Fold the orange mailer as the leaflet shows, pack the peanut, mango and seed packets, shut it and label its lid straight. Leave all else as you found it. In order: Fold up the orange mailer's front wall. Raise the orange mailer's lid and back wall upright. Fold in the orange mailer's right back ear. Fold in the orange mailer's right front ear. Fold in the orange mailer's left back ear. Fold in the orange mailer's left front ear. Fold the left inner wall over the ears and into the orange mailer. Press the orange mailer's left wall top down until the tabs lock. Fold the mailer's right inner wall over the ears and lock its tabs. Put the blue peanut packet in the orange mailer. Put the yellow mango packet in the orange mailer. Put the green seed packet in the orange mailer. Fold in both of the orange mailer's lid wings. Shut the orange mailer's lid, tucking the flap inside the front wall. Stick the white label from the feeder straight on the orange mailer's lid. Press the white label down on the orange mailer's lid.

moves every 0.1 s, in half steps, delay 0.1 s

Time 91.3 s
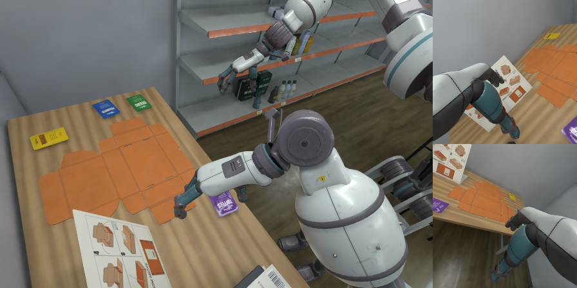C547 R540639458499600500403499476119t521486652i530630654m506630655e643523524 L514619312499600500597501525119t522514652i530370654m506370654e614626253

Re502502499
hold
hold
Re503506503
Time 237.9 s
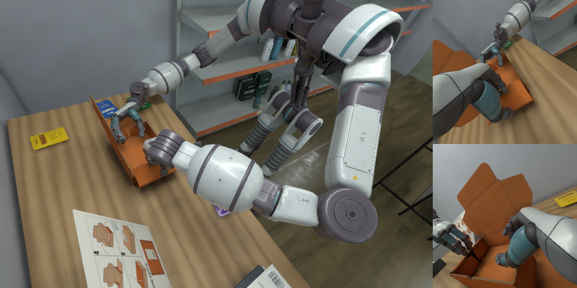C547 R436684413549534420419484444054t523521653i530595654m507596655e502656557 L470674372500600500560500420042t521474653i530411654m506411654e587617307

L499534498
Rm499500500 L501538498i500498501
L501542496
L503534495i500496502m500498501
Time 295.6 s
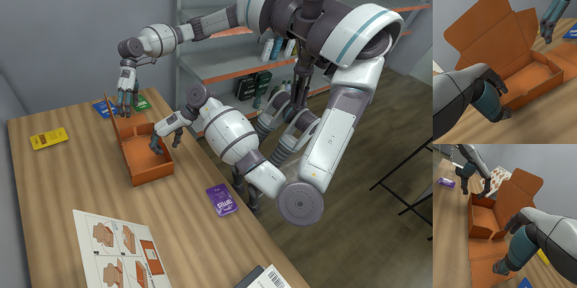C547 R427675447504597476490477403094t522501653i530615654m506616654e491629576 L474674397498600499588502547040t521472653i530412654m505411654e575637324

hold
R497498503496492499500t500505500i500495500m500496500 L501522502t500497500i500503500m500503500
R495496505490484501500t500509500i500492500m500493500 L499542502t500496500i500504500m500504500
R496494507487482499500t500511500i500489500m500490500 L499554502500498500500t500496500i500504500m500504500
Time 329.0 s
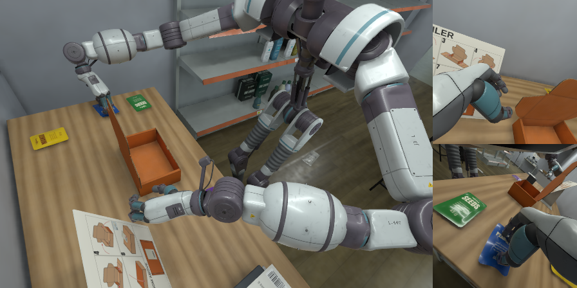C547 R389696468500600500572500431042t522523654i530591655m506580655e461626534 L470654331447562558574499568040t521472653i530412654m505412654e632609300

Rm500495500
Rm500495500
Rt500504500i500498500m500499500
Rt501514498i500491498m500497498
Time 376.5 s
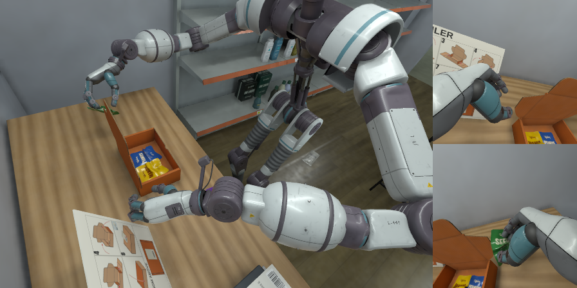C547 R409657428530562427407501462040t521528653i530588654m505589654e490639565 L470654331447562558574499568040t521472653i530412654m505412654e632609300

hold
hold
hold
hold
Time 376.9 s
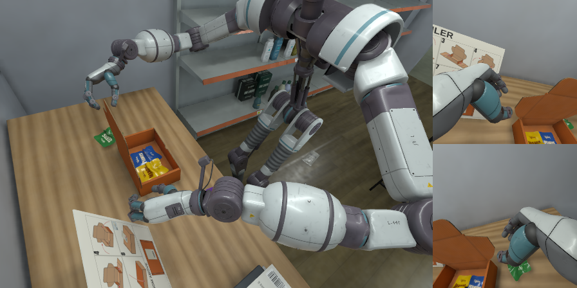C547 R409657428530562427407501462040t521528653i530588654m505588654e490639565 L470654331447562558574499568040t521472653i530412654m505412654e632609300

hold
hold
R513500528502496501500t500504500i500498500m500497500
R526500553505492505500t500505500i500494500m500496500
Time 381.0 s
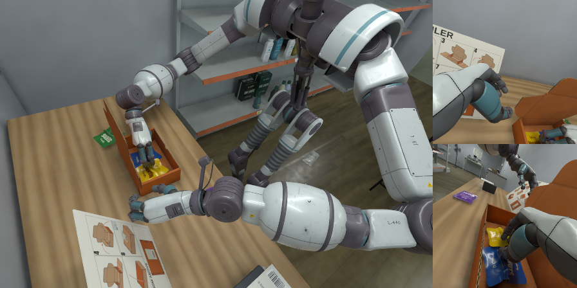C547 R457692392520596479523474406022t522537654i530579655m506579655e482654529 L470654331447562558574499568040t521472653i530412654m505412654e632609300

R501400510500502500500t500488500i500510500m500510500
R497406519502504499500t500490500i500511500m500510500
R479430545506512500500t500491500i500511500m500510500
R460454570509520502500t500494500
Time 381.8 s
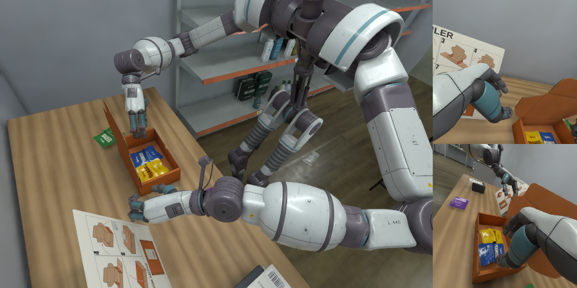C547 R446667414513598483503483402059t521518654i530598655m506598654e477636553 L470654331447562558574499568040t521472653i530412654m505412654e632609301

R434502581511530501500
R427508570511534501500
R424514557510536499500
R424520542510536499500
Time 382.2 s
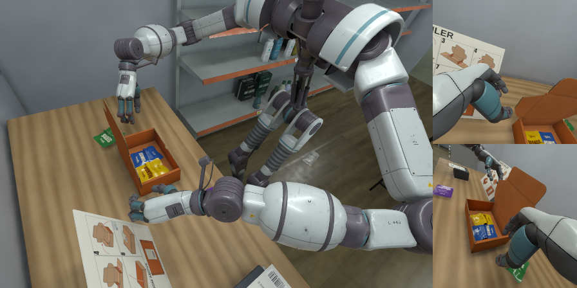C547 R432668431509599489481491402059t521518654i530598655m506598654e479629564 L470654331447562558574499568040t521472653i530412654m505412654e632609300

R424530524510538499500
R425540505508538500500
R435550480506532498500
R444556459504526499500
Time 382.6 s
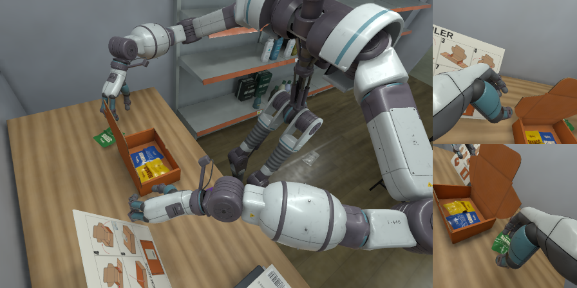C547 R418673436509599492458496409059t521518654i530598655m506598654e479630562 L470654331447562558574499568040t521472653i530412654m505412654e632609300

R454560444504524501500
R462554442504520501500
R479534460502512501500
hold
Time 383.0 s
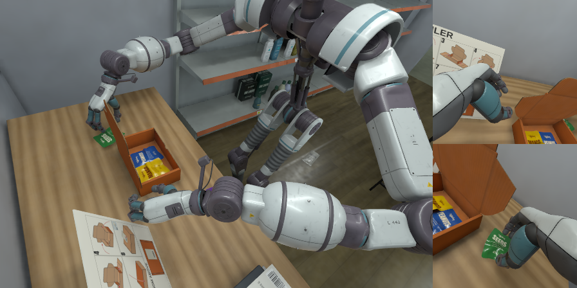C547 R407685427510599493442500418059t521518654i530598655m506598654e477639548 L470654331447562558574499568040t521472653i530412654m505412654e632609301

hold
hold
hold
hold
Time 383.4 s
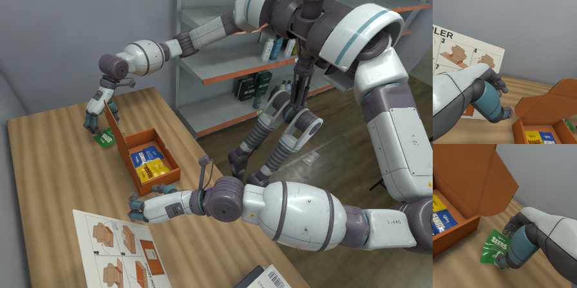C547 R406687425509599494441500419059t521518654i530598655m506598654e477640546 L470654331447562558574499568040t521472653i530412654m505412654e632609301

R498526494t500506500i500496500m500497500
R498548492t500508500i500495500m500495500
R500552494i500495500m500495500
R499536498t500505500i500495500m500495500
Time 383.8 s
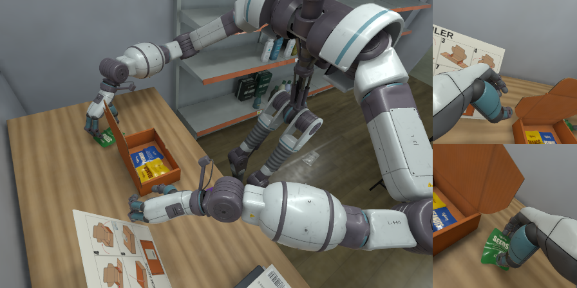C547 R406693424509599494441500419050t521524654i530594655m506594654e478643544 L470654331447562558574499568040t521472653i530412654m505412654e632609301

R500520500t500504500i500495500m500495500
Rt500504500i500495500m500496501
Rt500505500i500495500m500496501
Rt500506499i500495500m500495500
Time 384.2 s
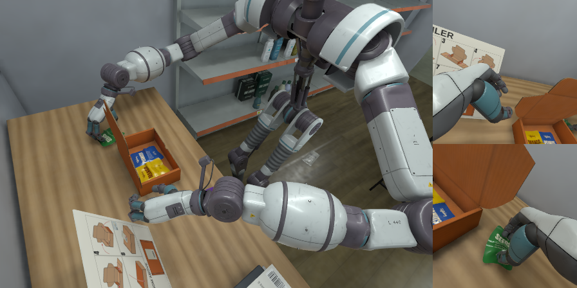C547 R406695424508599493441499419042t521527654i530588655m506590654e478643544 L470654331447562558574499568040t521472653i530412654m505412654e632609301

R501512502t501506499i500495500m500501500
Rt501506500i500494500
Ri500494500
Rt500504500i500493500
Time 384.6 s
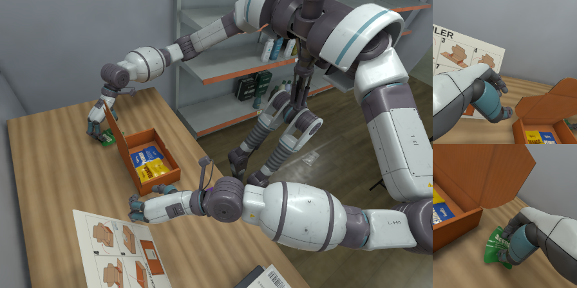C547 R406696424508599493441499419034t521532653i530584655m506588654e479643544 L470654331447562558574499568040t521472653i530412654m505412654e632609301

Rt500506500i500494500
Ri500493499
Rt501502499i500492499
Ri500493499
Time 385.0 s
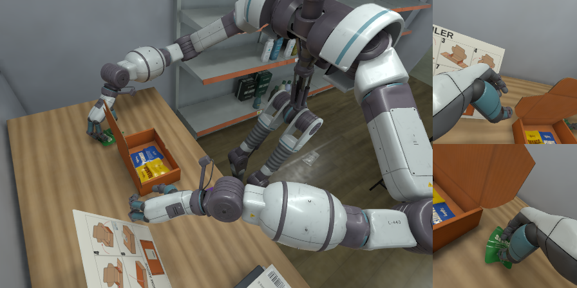C547 R406695424508599493441500419029t520534654i530577655m506589654e478643544 L470654331447562558574499568040t521472653i530412654m505412654e632609301

Ri500493499
Rt501501500i500493500
Rt501501500i500493500
Ri500492499
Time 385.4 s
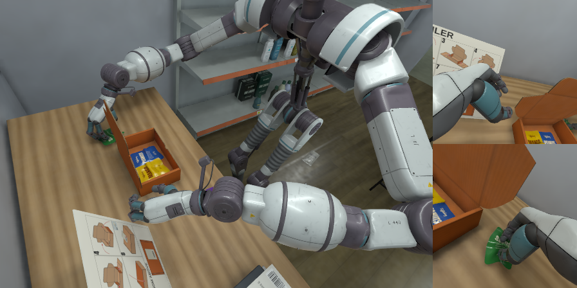C547 R406696424508599493441499419027t521533653i530572656m506589654e478643544 L470654331447562558574499568040t521472653i530412654m505412654e632609300

Ri500492499
Rt501507498i499493497m499500500
Rt501513497i499490496m500497500
Rt502517496i499488495m500496500
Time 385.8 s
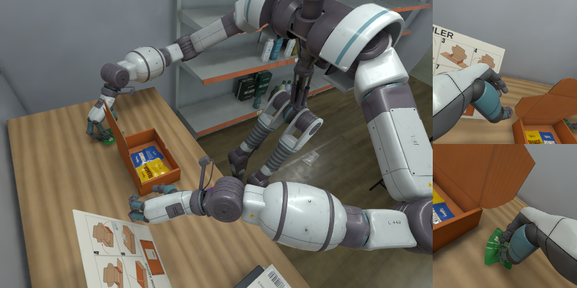C547 R406695424508599493441499419024t521534653i530567656m506588654e478643544 L470654331447562558574499568040t521472653i530412654m505412654e632609300

Ri500490496m500497500
R501506504
R501494504i500491497m500498500
R501476504t502509498i499491497
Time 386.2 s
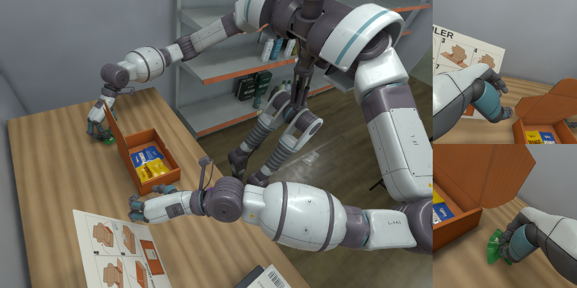C547 R406696424508599493441499419011t521543652i530563654m506585653e479643544 L470654331447562558574499568040t521472653i530412654m505412654e632609300

R501452504i499490497m500498500
R500436506t502509498
R499432511t503510497i499490496m500498500
R499436511i499489496m500498500
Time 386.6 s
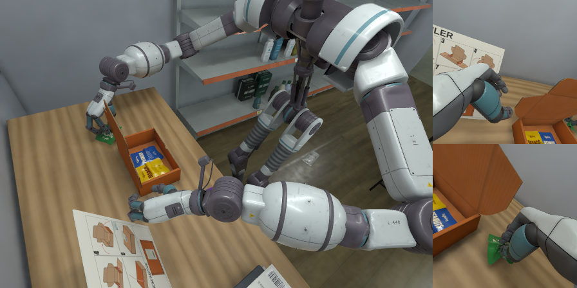C547 R406687425508599494441500419009t520543652i530562655m506583653e477640546 L470654331447562558574499568040t521472653i530412654m505412654e632609300

R500458508t503511497
hold
Rm500499500
hold
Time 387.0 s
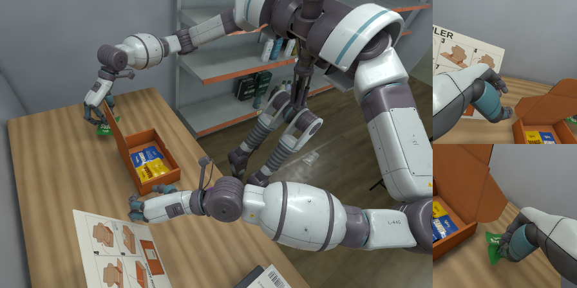C547 R406678427508599493441500419008t520543652i530562655m506581653e475637548 L470654331447562558574499568040t521472653i530412654m505412654e632609300

Rt503512497i499489496
hold
Rm500499500
Rt503512497
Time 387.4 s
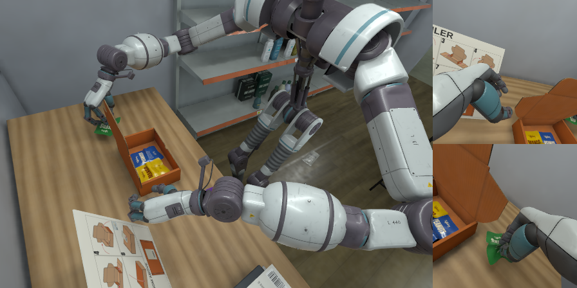C547 R406678426509599494441500419008t520543652i530562655m506580653e475637548 L470654331447562558574499568040t521472653i530412654m505412654e632609300

hold
Rt503513497
Rm500499500
hold
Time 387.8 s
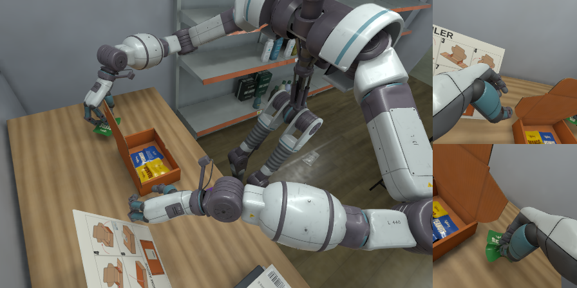C547 R406678426509599494441500419007t520544653i530562655m506579653e475637548 L470654331447562558574499568040t521472653i530412654m505412654e632609300

Rt503513496
Rm500499500
hold
hold
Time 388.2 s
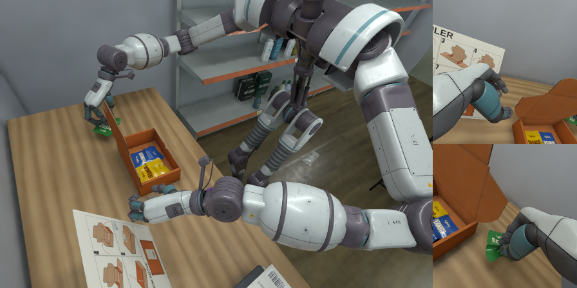C547 R406678426509599494441500419006t519544653i530562655m506578653e475637548 L470654331447562558574499568040t521472653i530412654m505412654e632609300

hold
Rt504513496
hold
hold
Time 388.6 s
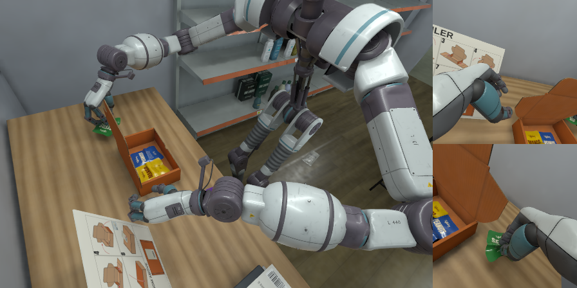C547 R406678426509599494441500419005t519544652i530562655m506578653e475637548 L470654331447562558574499568040t521472653i530412654m505412654e632609300

hold
R527480526499508504500
R558460549498516509500
R579448548497518513500
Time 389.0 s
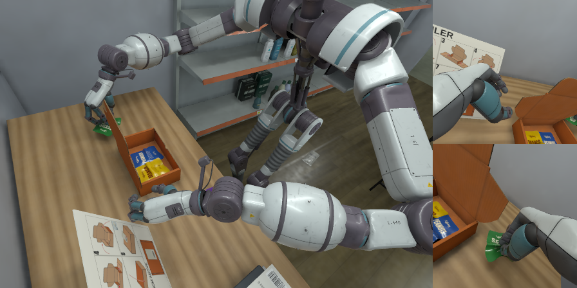C547 R408677428508599493439499421005t519544652i530562655m506578653e476637551 L470654331447562558574499568040t521472653i530412654m505412654e632609301

R587452525499518511500
R584468482500518508500
R576482443500516506500
R568494420501512504500
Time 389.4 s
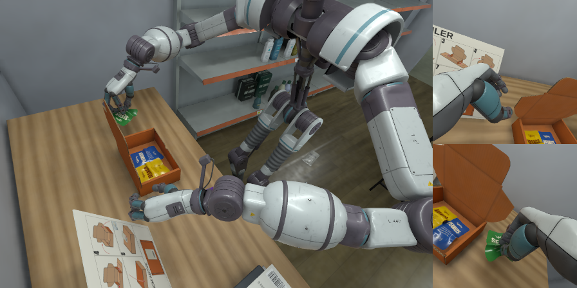C547 R427667431497600491428492431005t519544652i530562655m506578653e484639559 L470653331447562558574499568040t521472653i530412654m505412654e632609301

R565494415501512504500
R565494415501510504500
R565494415501510504500
R564496413501510504500
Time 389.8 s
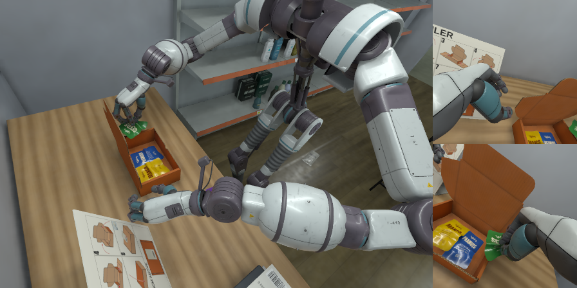C547 R440666413494599492423490437005t519544652i530562655m506578653e484651540 L470654331447562558574499568040t521472653i530412654m505412654e632609300

R562500414501510504500e504544398
R558512421501510504500e511538406
R550528431501510502500e519536423
R534552454501506502500
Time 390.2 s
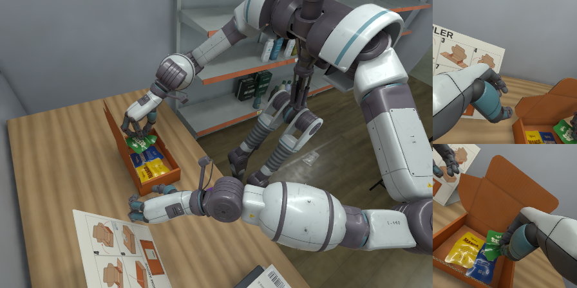C547 R451666398491599493419489442005t519544652i530562655m506578653e485658524 L470654331447562558574499568040t521472653i530412654m505412654e632609300

R517570477
R504580493
R500576500
R501562502498500501500
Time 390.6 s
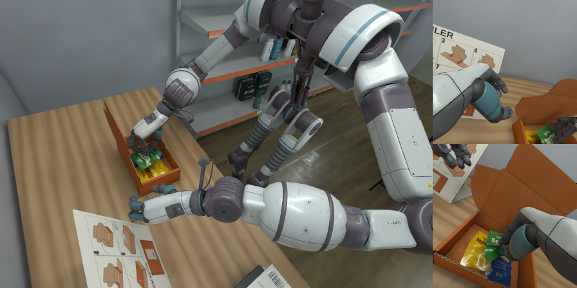C547 R456682391490599494418488444005t519544652i530562655m506578653e493665520 L470654331447562558574499568040t521472653i530412654m505412654e632609300

R501546502e512504515
R500524500
hold
hold
